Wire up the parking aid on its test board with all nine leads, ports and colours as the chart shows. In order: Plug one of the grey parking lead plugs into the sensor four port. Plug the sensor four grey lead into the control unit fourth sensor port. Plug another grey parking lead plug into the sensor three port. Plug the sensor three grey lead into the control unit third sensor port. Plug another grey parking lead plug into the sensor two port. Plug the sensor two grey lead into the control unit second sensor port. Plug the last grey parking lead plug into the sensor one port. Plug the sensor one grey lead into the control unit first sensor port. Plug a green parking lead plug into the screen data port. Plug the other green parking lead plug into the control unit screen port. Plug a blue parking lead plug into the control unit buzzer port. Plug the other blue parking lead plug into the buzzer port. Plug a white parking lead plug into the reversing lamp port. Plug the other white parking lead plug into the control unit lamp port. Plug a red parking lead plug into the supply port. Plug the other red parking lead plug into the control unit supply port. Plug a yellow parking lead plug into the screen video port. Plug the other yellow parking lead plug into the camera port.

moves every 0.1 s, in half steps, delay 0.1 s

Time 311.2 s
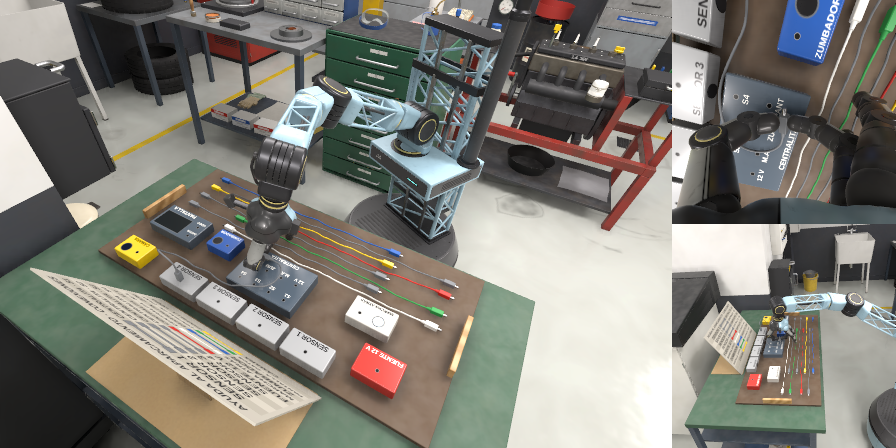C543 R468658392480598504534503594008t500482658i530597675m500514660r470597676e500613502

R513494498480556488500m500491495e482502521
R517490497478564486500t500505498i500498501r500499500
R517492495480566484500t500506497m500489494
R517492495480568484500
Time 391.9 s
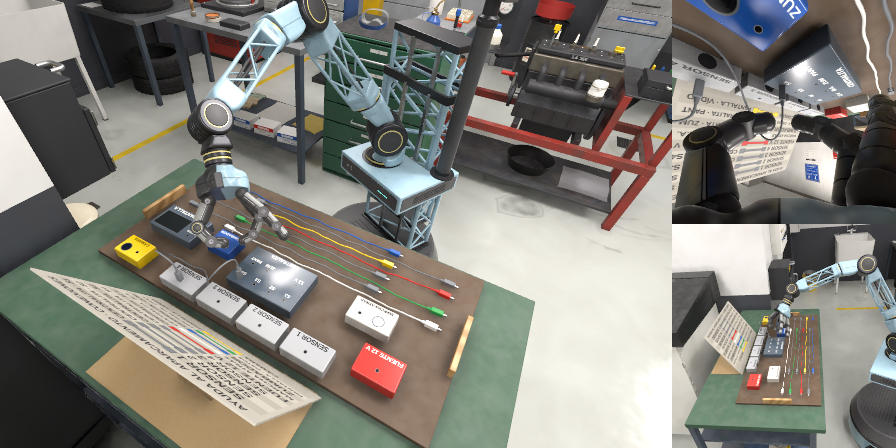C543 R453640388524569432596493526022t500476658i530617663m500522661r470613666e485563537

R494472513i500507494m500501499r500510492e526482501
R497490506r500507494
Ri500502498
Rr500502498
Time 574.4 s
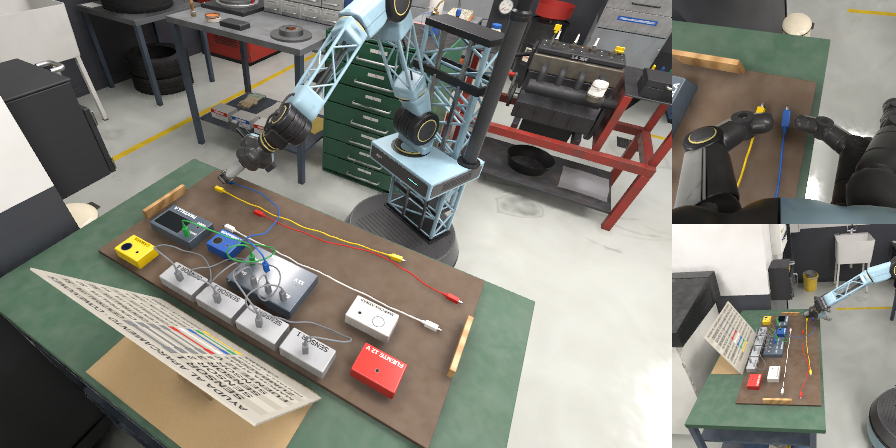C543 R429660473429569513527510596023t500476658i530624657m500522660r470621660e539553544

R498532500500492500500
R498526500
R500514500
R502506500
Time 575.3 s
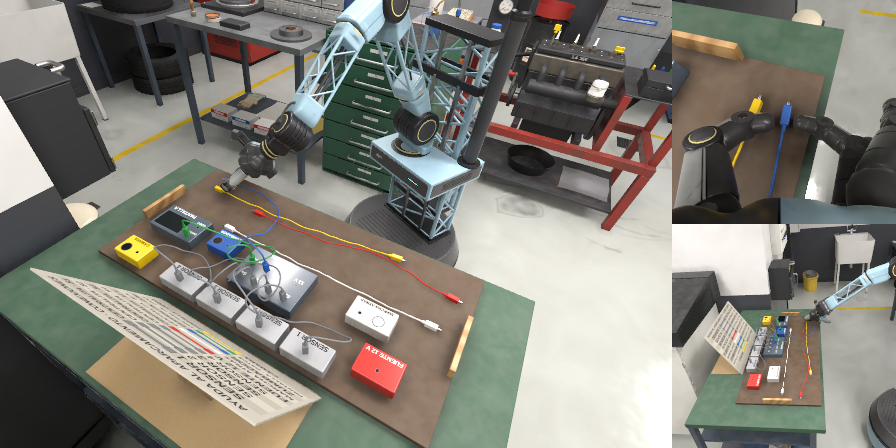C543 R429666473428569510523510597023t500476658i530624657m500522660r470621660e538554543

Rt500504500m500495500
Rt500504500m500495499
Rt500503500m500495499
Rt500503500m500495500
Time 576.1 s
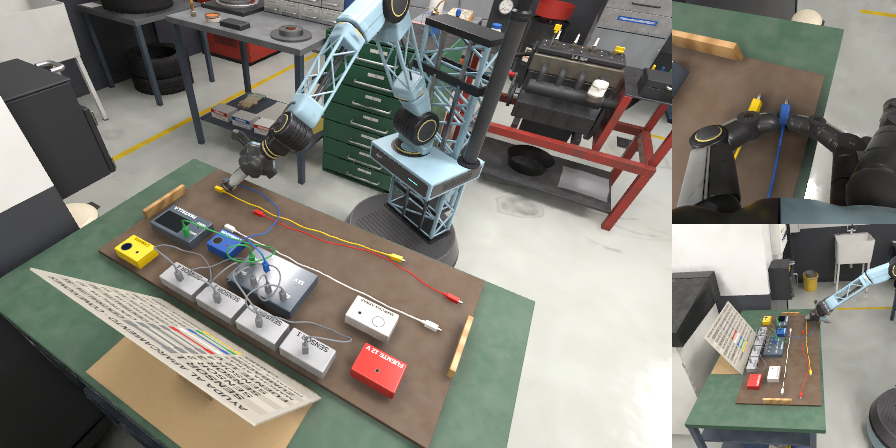C543 R429666473428569510523510597007t500483658i530624658m500513660r470620661e538554543

Rt500513491i500493506m500477484r500494505
Rt500514493i500492506m500476484r500494505
Ri500492506r500496503
Ri500492506r500496503
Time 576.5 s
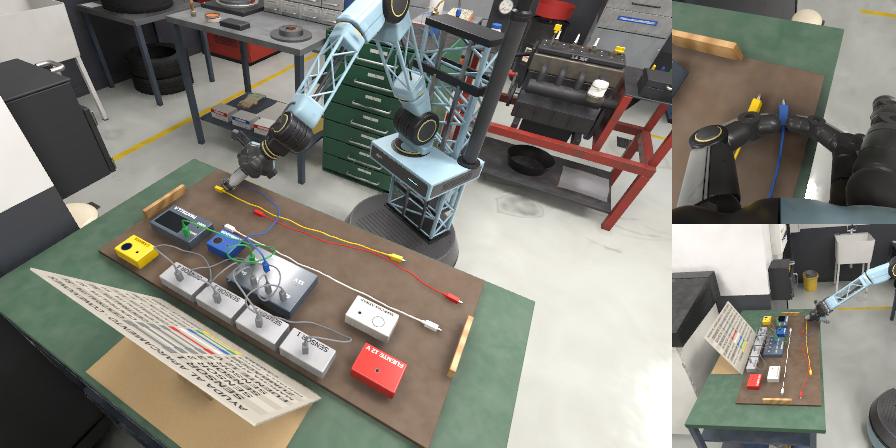C543 R429666473428569510523510597005t500484656i530614666m500513660r470612668e538554543

Ri500492505
Ri500492505
Ri500493504r500498501
Ri500493504
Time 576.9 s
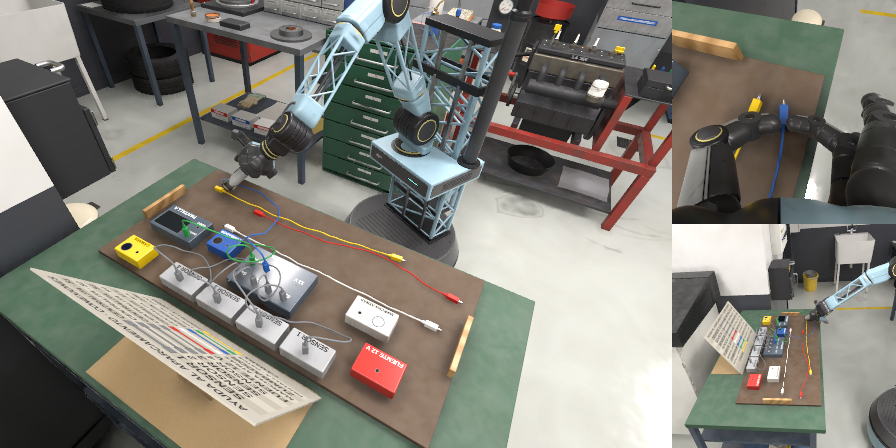C543 R429666473428569510523510597005t500484657i530605671m500513660r470609670e538554543

R500496500
R500490500i500496502m500475483r500497502
R502480500
R502474498
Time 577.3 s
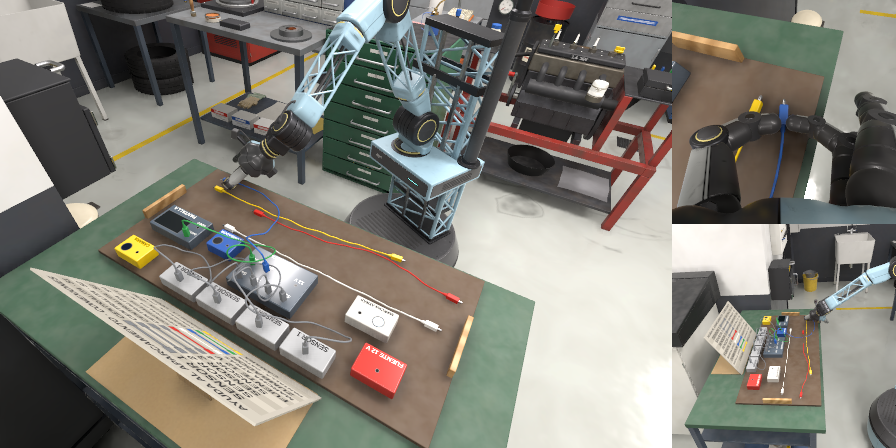C543 R429665473428569510523510597005t500484657i530599675m500513660r470606672e539554543

R504470499t500513493i500498501r500499500
R502470498
R502472498
R502478498i500498500r500496502
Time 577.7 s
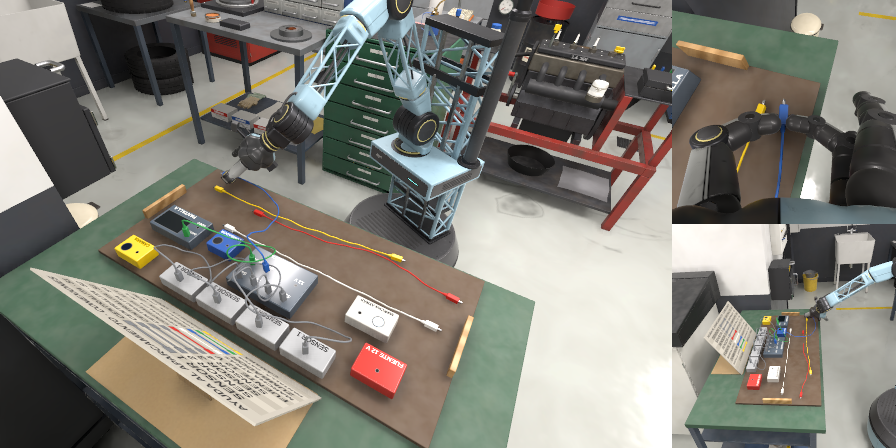C543 R430659473428569510523510597005t500484657i530597676m500512660r470604672e541552545

R502486498
R500494500i500498500m500475482r500495502
hold
Rr500496501
Rr500496502
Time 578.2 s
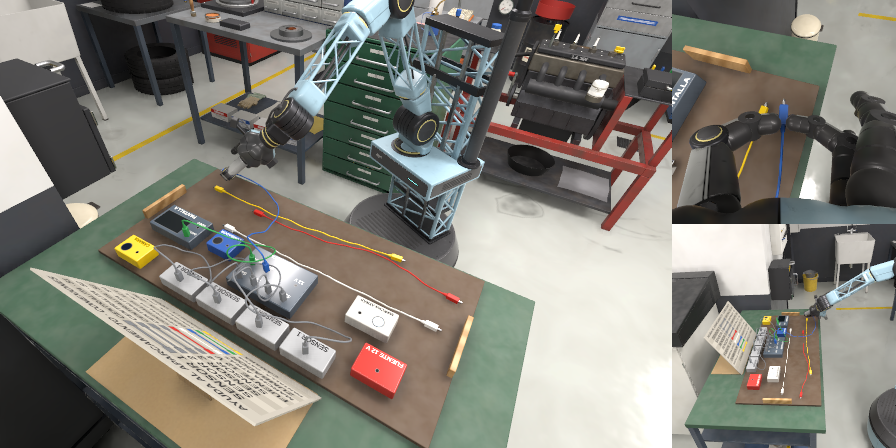C543 R430657473428569510523510597005t500484657i530594676m500512660r470597675e542552546

R501486496498502500500
R502462488494502497500
R506432479487504494500
R506410468477508490500
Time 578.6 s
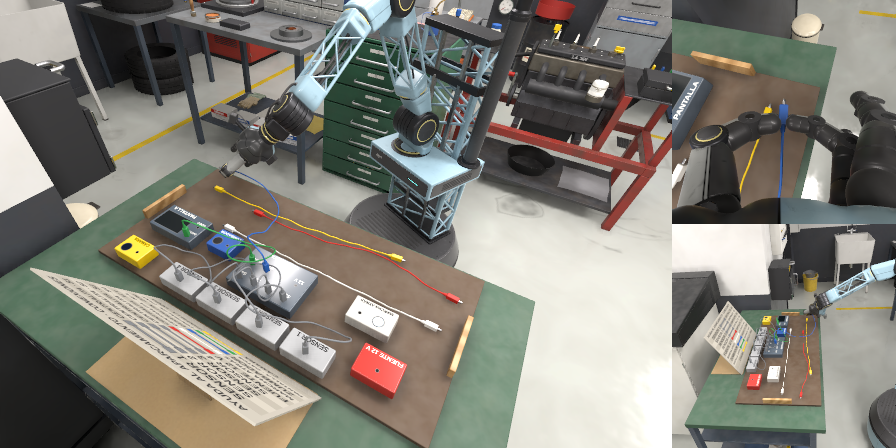C543 R431650470430571508525514596005t500484657i530594676m500512660r470595676e544551547

R508398455468512484500
R511390439459516479500
R510402431452518473500
R511426429449520469500
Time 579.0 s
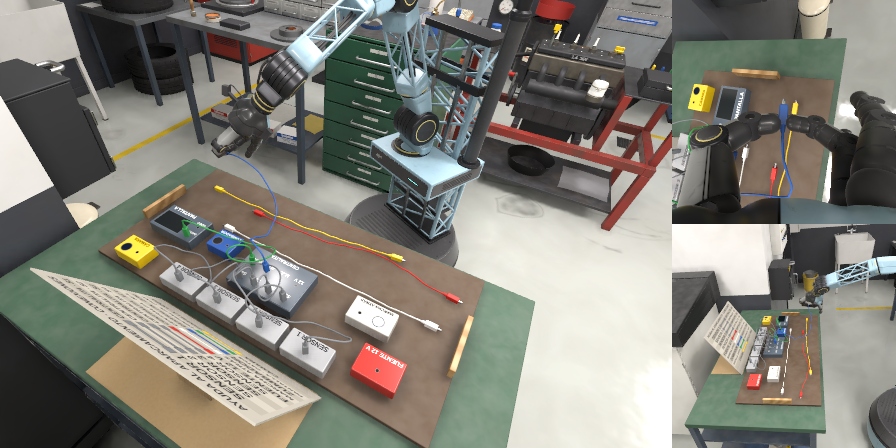C543 R433629459441580494538535586005t500484657i530594676m500512660r470595677e545549551

R511454429449522467500
R511478429449524465500
R511494429450524463500
R508506432452524459500
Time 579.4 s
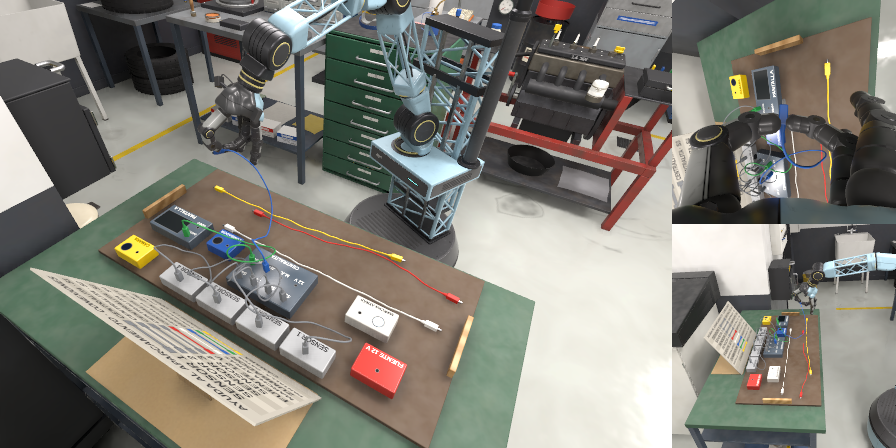C543 R436622444458587473562549562005t500484657i530594676m500512660r470595677e538552551

R510512431455524457500
R510518431455524455500
R513526429457524454500t500512494m500475481
R511538429460524452500
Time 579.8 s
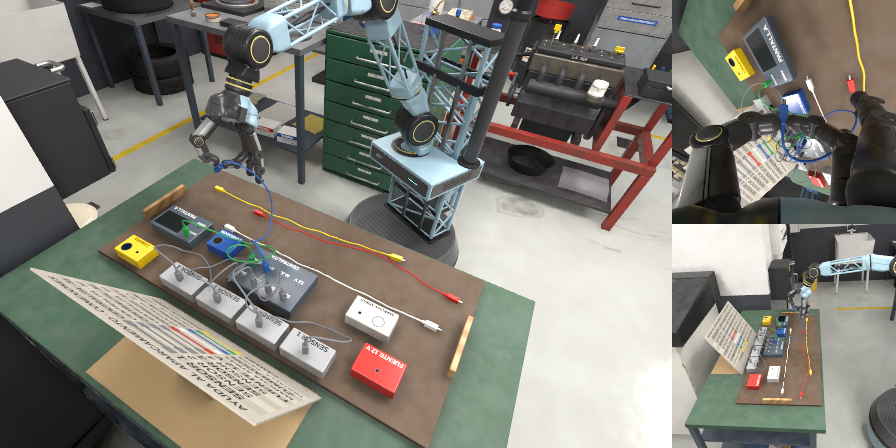C543 R439625429478585452585541534005t500484657i530594676m500512660r470595677e528557551

R511554425462522451500t500515492m500475484
R512568421462520451500
R513578425466518453500
R513582429473516459500
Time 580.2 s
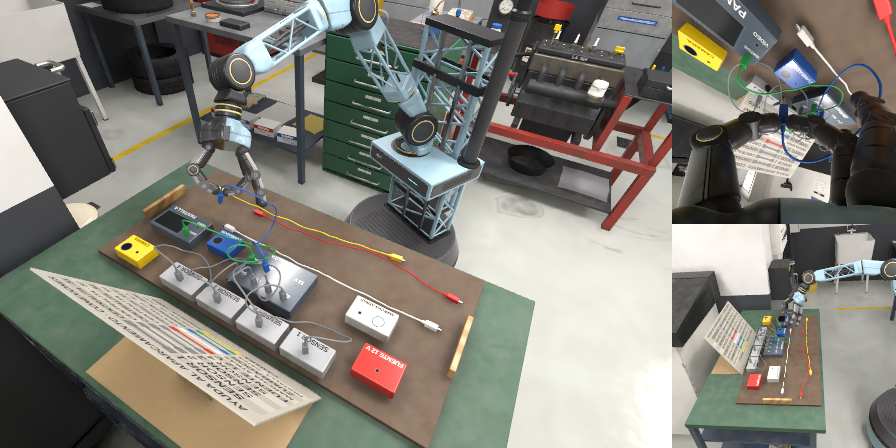C543 R442637412497575434598515513005t500484657i530594676m500512661r470595677e514567550

R510572443481510470500
R509560459487506481500
R506542477494502491500
R504520491
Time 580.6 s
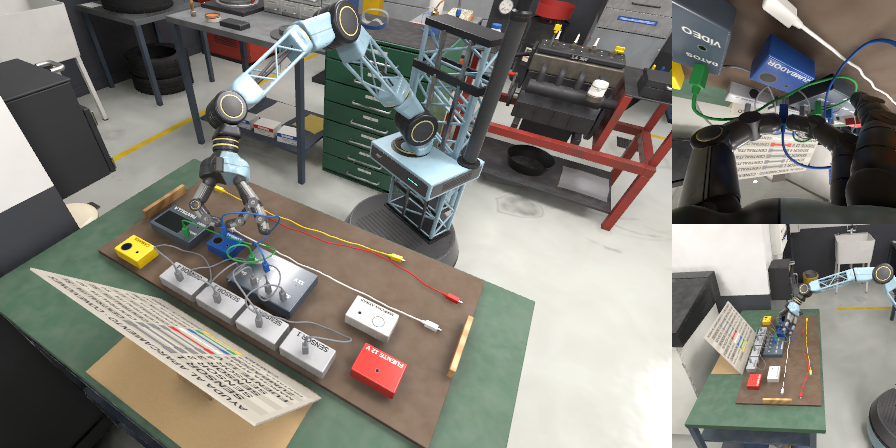C543 R444648404504568427600501506005t500484657i530594676m500512661r470595677e505574548

R501508496
hold
R500502500
hold
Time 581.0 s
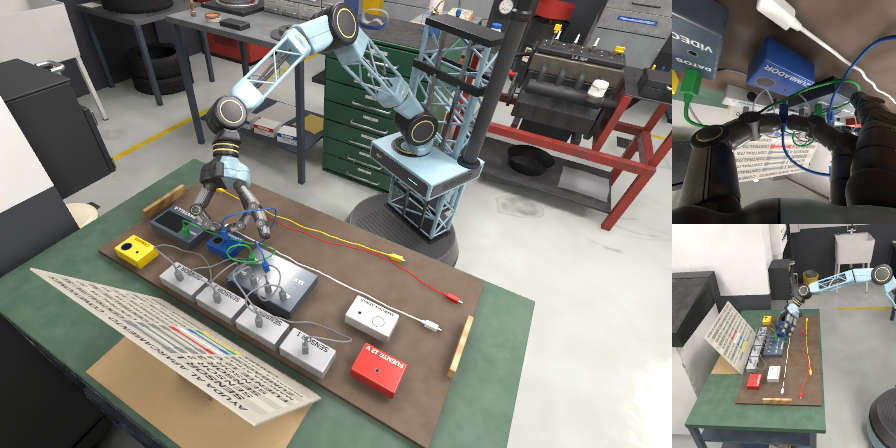C543 R444650403504568427600500507005t500484657i530594676m500512661r470595677e504576547

hold
hold
R501500494
R502502488
R502510488
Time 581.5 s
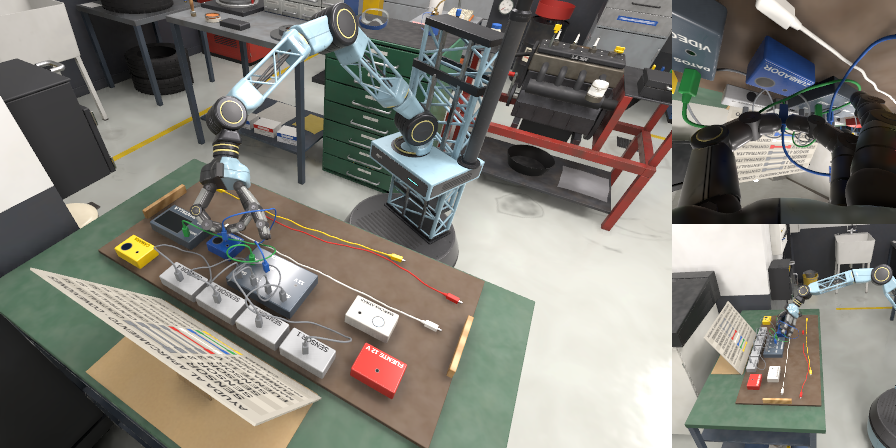C543 R444650401505568427600500507005t500484657i530594676m500512661r470595677e504577546

R501514496
R499512506
R501506508
R501504508
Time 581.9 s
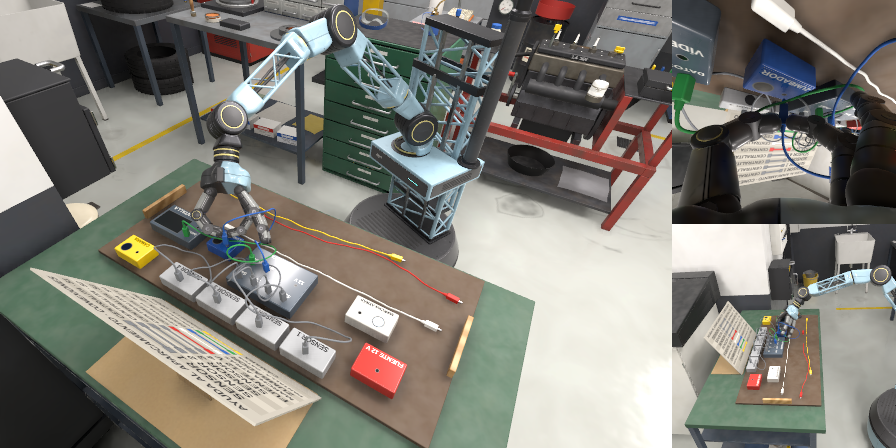C543 R444652402504568427600501506005t500484657i530594676m500512661r470595677e503577547

R501504506
R499506504
R500506500
R500510498
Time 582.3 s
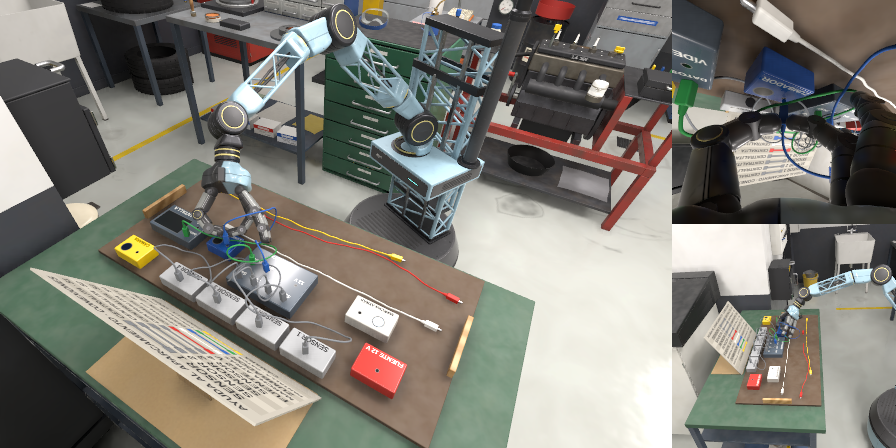C543 R444653402504568427600501507005t500484657i530594676m500512661r470595677e503577547

R500512500
hold
R500508500
hold
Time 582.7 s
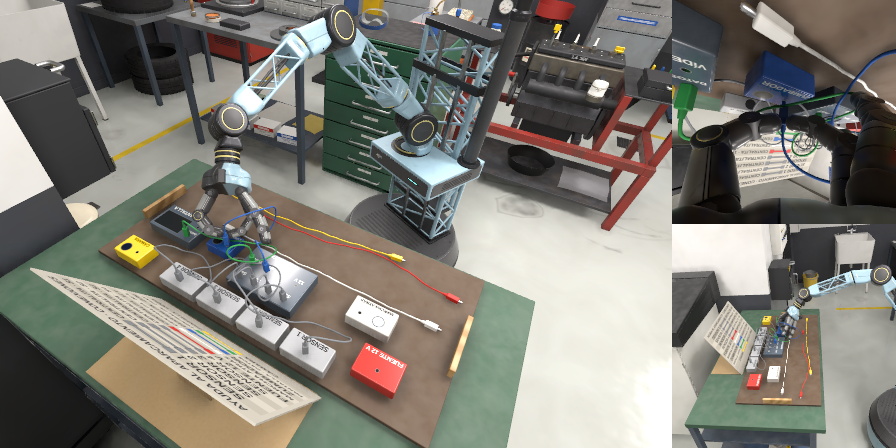C543 R444654403504568427600501507005t500484657i530594676m500512661r470595677e502577547

hold
R500510498
R501514496
R501516496
R500518498
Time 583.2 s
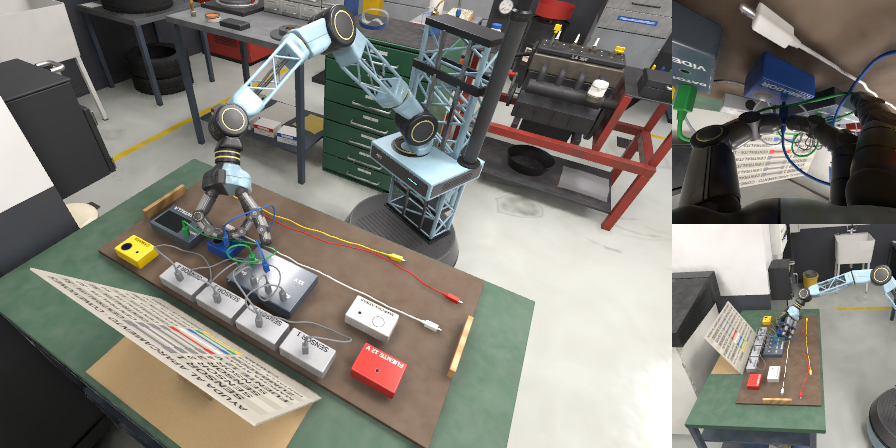C543 R444655402504568427600501506005t500484657i530594676m500513661r470595677e502578547

R500520498
R500522498
R501520496
hold
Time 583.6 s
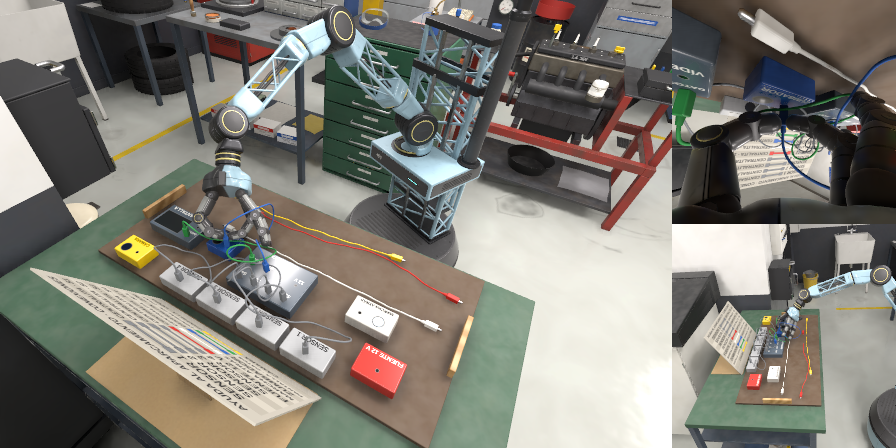C543 R444656402504568427600501506005t500484657i530594676m500513660r470595677e501578547

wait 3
R500510498t500513493i500503499m500477485r500503498
R500504498t500505496i500515493m500489492r500514492
Rt500495500i500518490m500504498r500524485
R500500500t500491501i500521487m500510500r500521487
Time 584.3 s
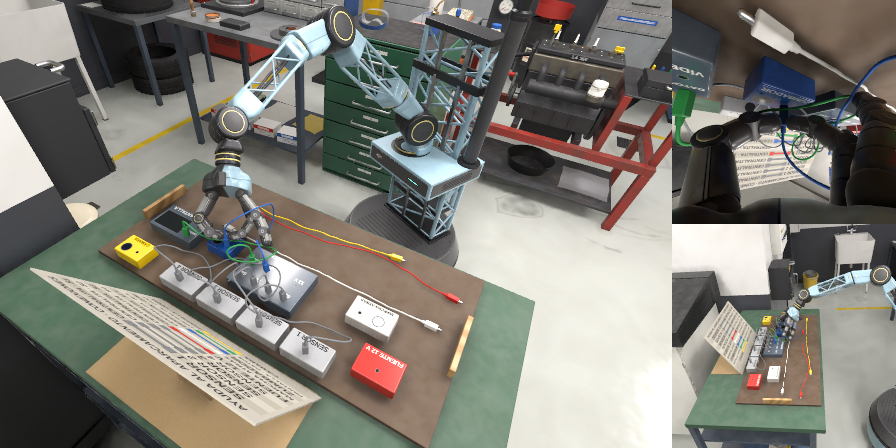C543 R444656402504568427600501507006t500484657i530604672m500513660r470603672e502578547

R498486514t500491503i500516489m500511501r500514490
R491464527t500493501i500511491m500507501r500509493
R475446540t500497500m500502500
R457440545t500499500i500503497
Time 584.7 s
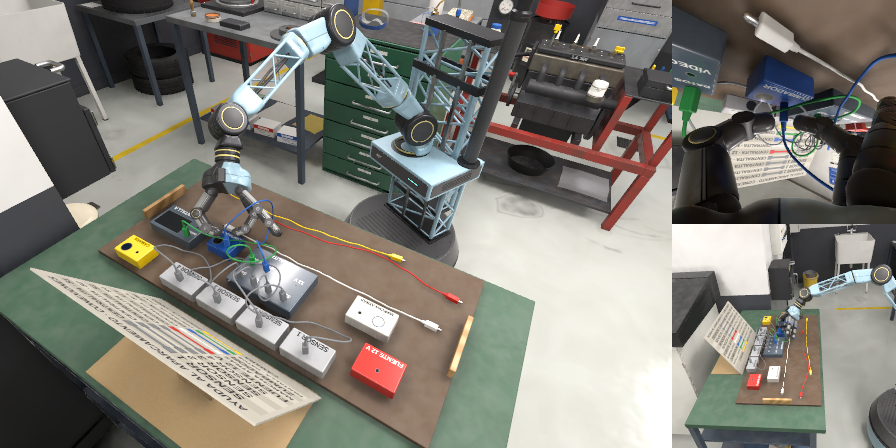C543 R443652406504568427600501506024t500475658i530622659m500523660r470623659e503576551

R439432546t500501500
R427428544
R435432537
R448436531
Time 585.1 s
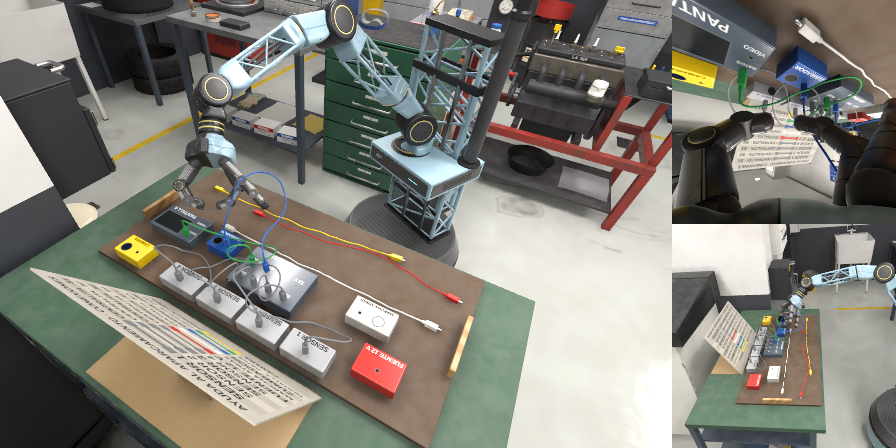C543 R432639414504568427600501507024t500475658i530624657m500523660r470625657e502576553

R465446524
R475462518
R486480510
hold
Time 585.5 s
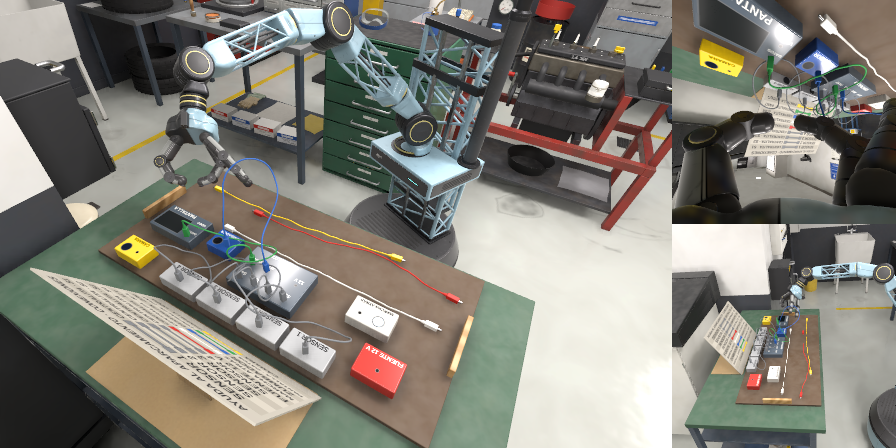C543 R423628420505568427600500507024t500476658i530624657m500523660r470625657e501577554

hold
hold
hold
hold
R489492496502502511500
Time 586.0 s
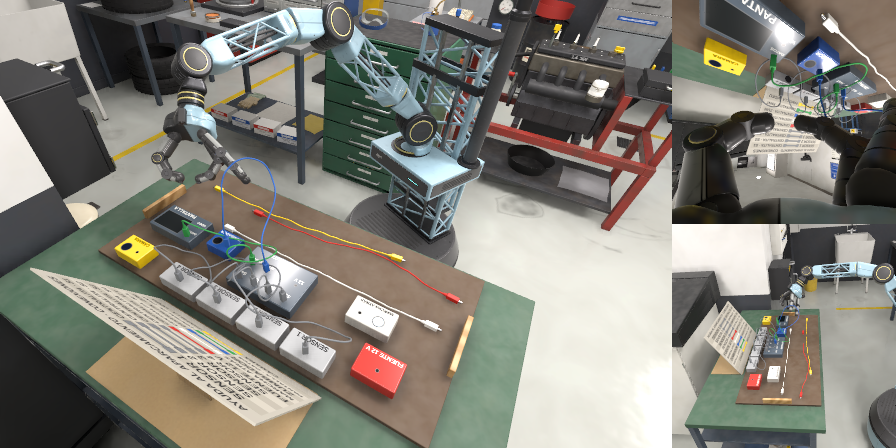C543 R423627420504568427600501507023t500476658i530624657m500523660r470625657e501577554

R477484492504502521500
R468474488507502532500
R455472488509502538500
R449464489509504540500
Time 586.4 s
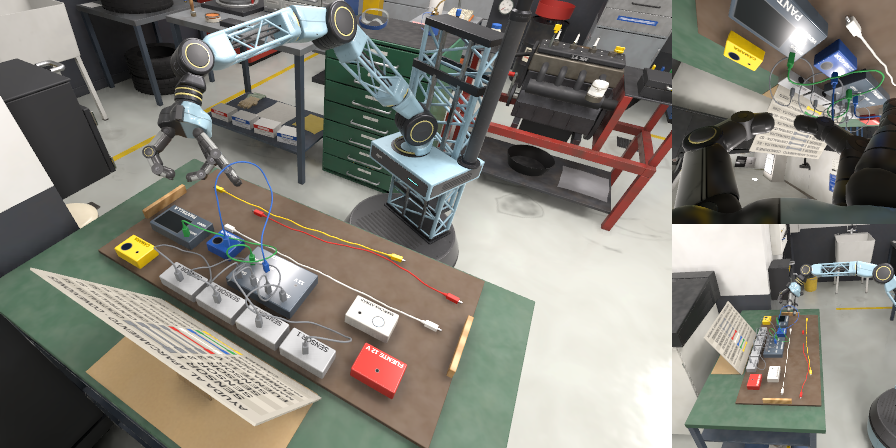C543 R417624418493570429598516506023t500476658i530624657m500523660r470625657e503576551

R447460491509504540500
R448462493508504536500
R456466494507504532500
R466474496504504523500
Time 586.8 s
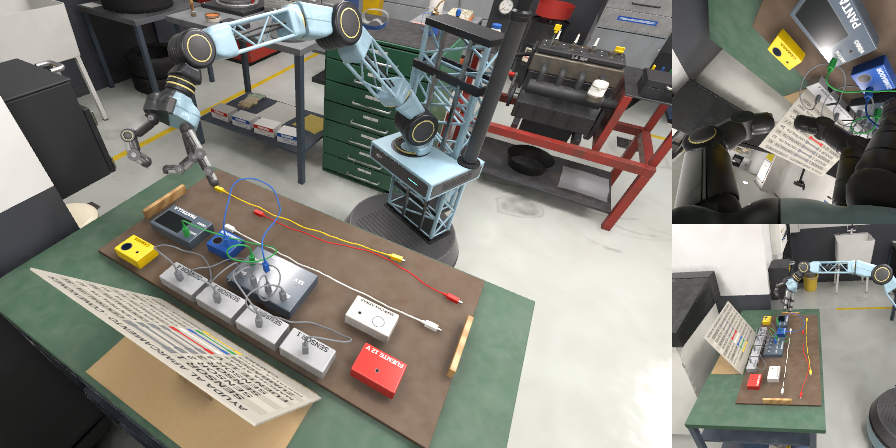C543 R405616417471570434590543506023t500476658i530624657m500523660r470625657e507574544

R478480500503504517500
R488488498
R494494499501502504500
hold
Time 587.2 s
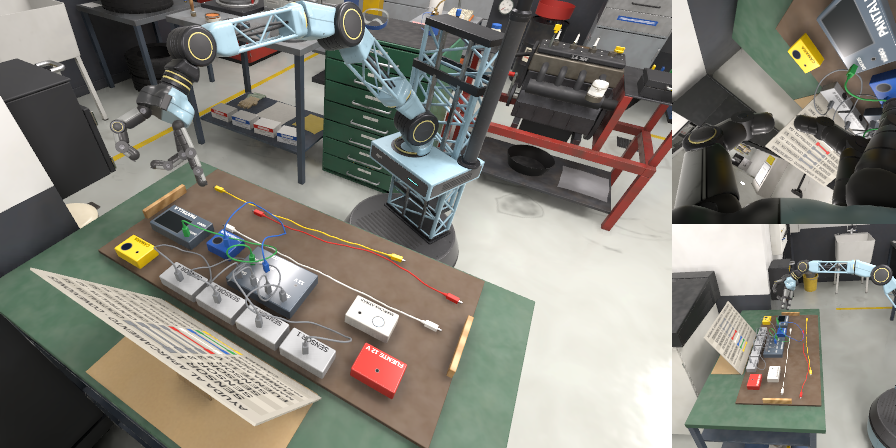C543 R402613416466568436587549506023t500476658i530624657m500523660r470625657e508574543

hold
R502500500
hold
R504498499
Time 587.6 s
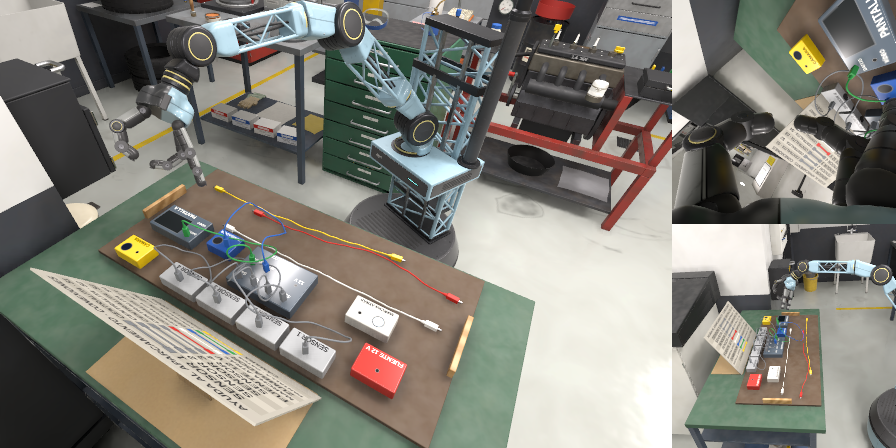C543 R402613416465568436587550506023t500476658i530624657m500523660r470625657e508574542

R525492494499504492500
R553486487497510481500
R585482478498518467500
R606484472499524457500
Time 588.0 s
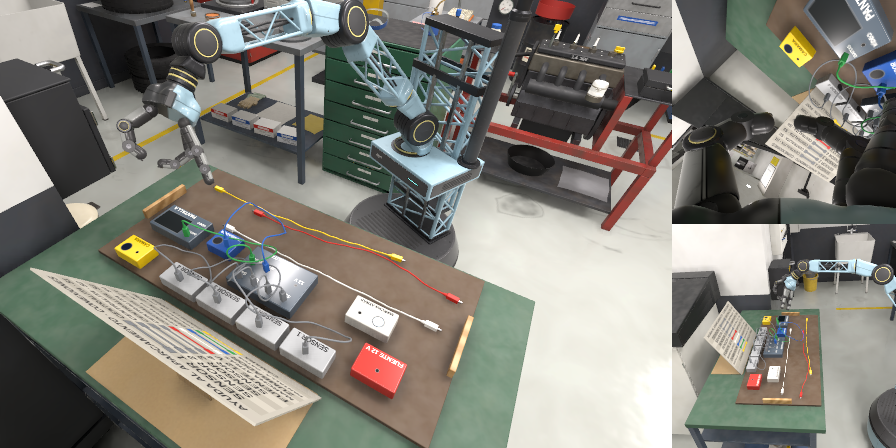C543 R412611414469571437592538499023t500476658i530624657m500523660r470625657e513570541

R621484469501528449500
R630484468502532443500
R632486466504534442500
R632490466508536443500
